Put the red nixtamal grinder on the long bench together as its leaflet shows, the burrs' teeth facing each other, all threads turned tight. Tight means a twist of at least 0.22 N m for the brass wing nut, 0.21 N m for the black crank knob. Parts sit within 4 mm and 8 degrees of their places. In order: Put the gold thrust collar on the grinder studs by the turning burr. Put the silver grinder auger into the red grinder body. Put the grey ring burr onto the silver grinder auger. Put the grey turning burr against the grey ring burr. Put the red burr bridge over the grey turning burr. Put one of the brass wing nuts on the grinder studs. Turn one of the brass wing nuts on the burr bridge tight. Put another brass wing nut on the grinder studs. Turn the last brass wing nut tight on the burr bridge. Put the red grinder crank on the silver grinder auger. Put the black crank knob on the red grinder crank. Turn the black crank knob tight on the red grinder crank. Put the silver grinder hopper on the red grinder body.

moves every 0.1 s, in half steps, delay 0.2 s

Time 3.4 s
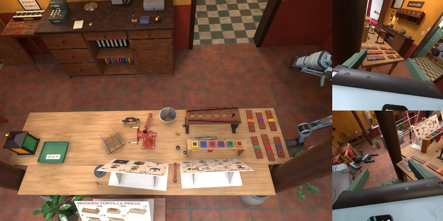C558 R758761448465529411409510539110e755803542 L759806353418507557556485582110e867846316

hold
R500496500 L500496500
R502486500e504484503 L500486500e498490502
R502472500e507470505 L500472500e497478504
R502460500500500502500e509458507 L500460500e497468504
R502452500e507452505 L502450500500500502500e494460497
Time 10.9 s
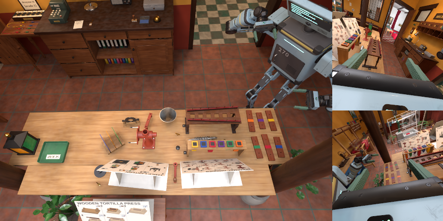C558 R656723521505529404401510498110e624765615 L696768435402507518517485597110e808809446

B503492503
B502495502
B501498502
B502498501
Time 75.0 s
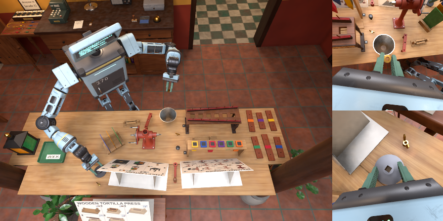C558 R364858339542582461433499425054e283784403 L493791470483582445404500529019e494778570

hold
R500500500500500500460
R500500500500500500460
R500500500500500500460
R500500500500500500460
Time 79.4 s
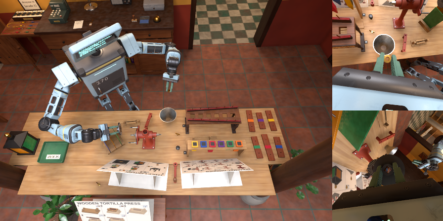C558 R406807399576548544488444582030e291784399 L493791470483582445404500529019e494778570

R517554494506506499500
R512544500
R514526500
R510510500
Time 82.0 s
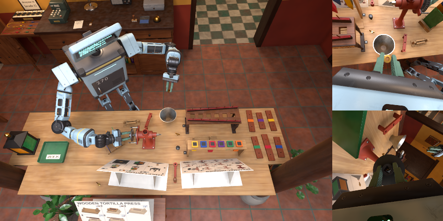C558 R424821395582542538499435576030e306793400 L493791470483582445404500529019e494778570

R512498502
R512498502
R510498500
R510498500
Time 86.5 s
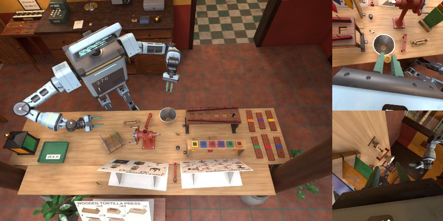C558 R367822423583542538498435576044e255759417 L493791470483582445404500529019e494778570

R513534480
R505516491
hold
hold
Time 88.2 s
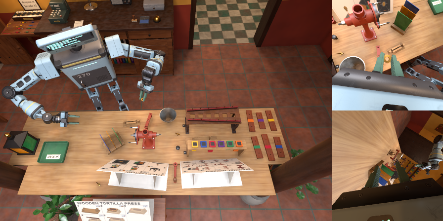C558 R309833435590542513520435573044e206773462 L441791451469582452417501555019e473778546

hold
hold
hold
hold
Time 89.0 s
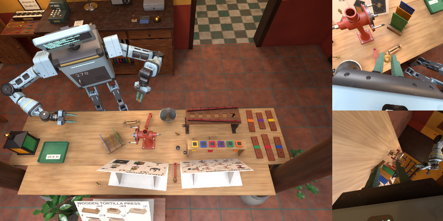C558 R305833437590542511522435573044e200773469 L438791450467582453418500557019e470778544

hold
L492484487504502499500
L484468469509506495500
L473454451516510490500e482504378
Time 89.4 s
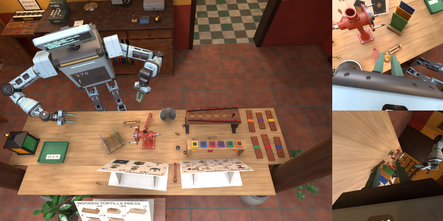C558 R305833437590542511522435573044e200773469 L438791450467582453418500557019e470778544

L463446440520512485500e469488354
L450454432522518475500e460462346
L444468429523522465500e458430362
L444488431523524457500e457414382
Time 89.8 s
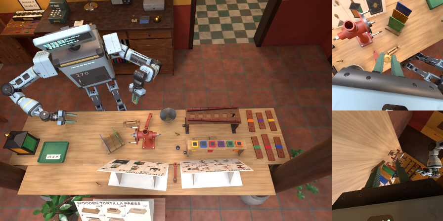C558 R305833437590542511522435573044e200773469 L431781439471589466423499564019e466778521

L449498434517524452500e454406402
L461514439513524451500e451414422
L472520443512522449500e449420434
L482526445508520449500e446424443
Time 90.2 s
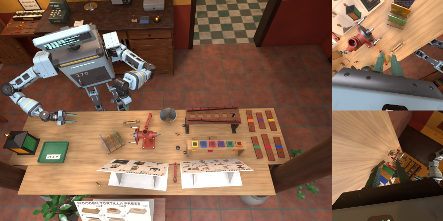C558 R305833437590542511522435572044e200773469 L420780424497599484437511577019e457761495

L490534448504518446500e443434451
L494534448500518445500e438438456
L497546451500518445500e434462456
L502554450498516445500e430494453
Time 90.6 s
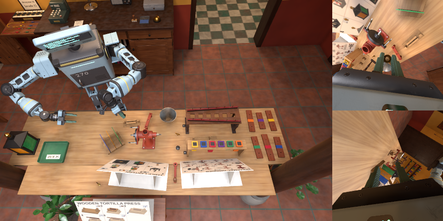C558 R305833437590542511522435573044e200773469 L416785413534593488457527586019e445745482

L504558448496514445500
L506566448492514444500
L505572450492514446500
L504574462492510456500
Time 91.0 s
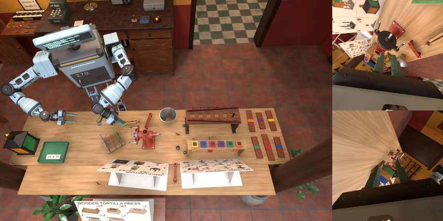C558 R305833437590542511522435573044e200773469 L416797402567572481481541589019e429741472

L504572474494508471500
L504572486496506485500
L507568495
L510550500
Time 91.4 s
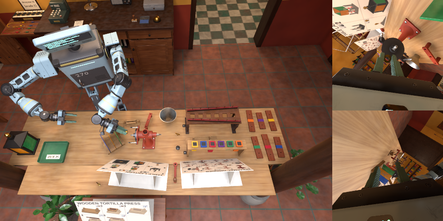C558 R305833437590542511522435573044e200773469 L417812394583549473500549587019e416752466

L512530502500500500500
L510514501
hold
L502502500
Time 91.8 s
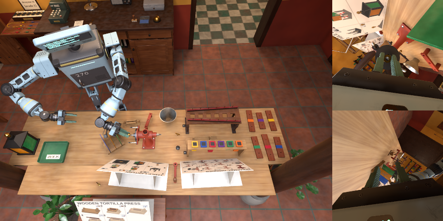C558 R305833437590542511522435573044e200773469 L420821394583548472501549587019e414759466

L500502500
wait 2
L498502500
L498506502502500502500
L498510502
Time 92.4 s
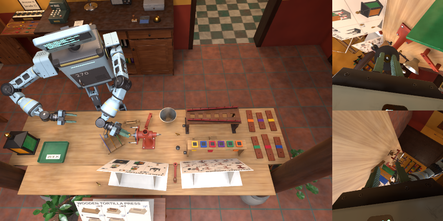C558 R305833437590542511522435573044e200773469 L420821394583548472501549587019e414759466

L502508500502500502500
L504506501
L508502499
L510500500
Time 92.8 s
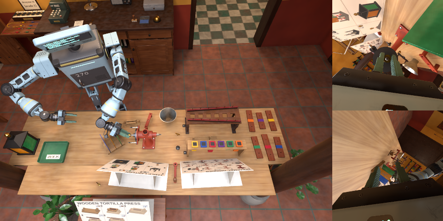C558 R305833437590542511522435573044e200773469 L420823394582550473500548588019e414760466

L512500500
L512500500
L512502500
L512502500
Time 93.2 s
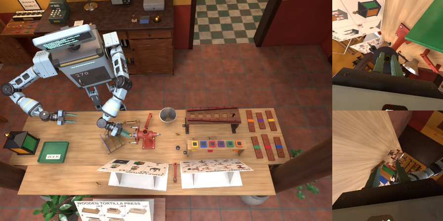C558 R305833437590542511522435573044e200773469 L422823394582550473500548588019e415760466

L510502500
L510502500
L512502500
L512500500
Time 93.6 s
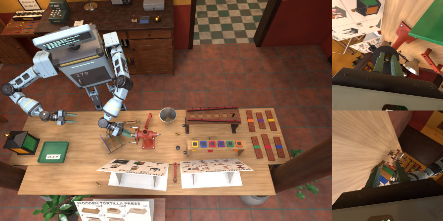C558 R305833437590542511522435573044e200773469 L424823394583550473500548588019e417760466

L510502500
L508502499
hold
hold
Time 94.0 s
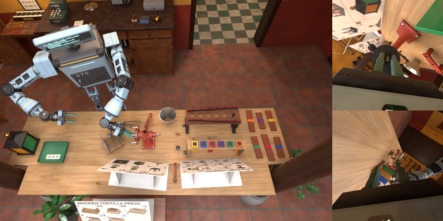C558 R305833437590542511522435573044e200773469 L426823394582550473500548588019e418760467

hold
L500500500
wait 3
L502500500500500500518
hold
hold
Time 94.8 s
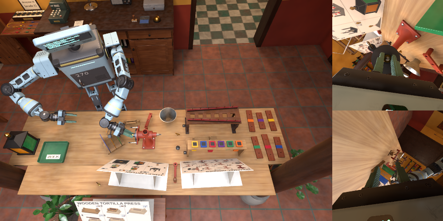C558 R305833437590542511522435573044e200773469 L426823394582550473500548588019e418760467

hold
hold
hold
L483490504
L466478509500500500503
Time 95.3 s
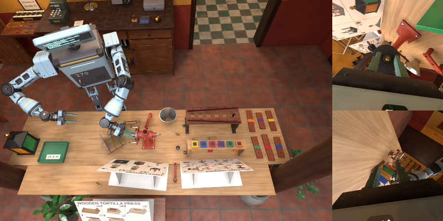C558 R305833437590542511522435573044e200773469 L426823395582550473500548588037e418760467

L455460515500500502500
L458446524497498506500
L480432537491494517500
L507426550485490530505
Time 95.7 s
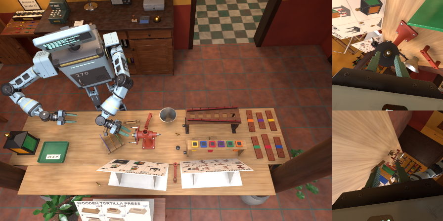C558 R305833437590542511522435573044e200773469 L419817397582551472500548588040e418756467

L528426559480488539500
L535436564479486545500
L539452566477486547500
L541466567477486547500
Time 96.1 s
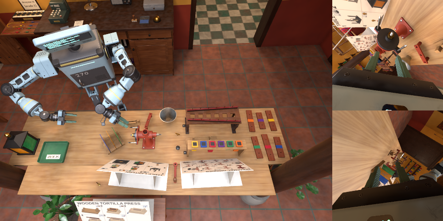C558 R305833437590542511522435573044e200773469 L421801408570565471482556581045e433745473

L541480567476484549500
L541490565476484551503
L539502565476486551500
L539508565474486549500
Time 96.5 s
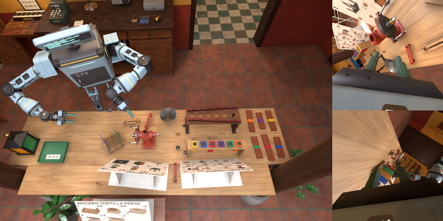C558 R305833437590542511522435573044e200773469 L429793422548580464453558567045e455742493

L539518565474484549500
L539524565476484549500
L537534564476486549500
L537546564474486549500
